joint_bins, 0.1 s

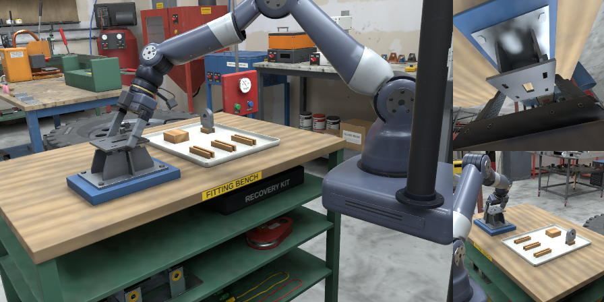R joints -32 54 54 33 54 -67, 577 433 119, 7 56 -83, -99 12 0, 104. Torso joints 503. Base. Camera -311 961 393, 67 -68 -31, -72 -69 -5

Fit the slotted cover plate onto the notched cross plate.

128 129 128 129 127 127 217 128 128 128 128
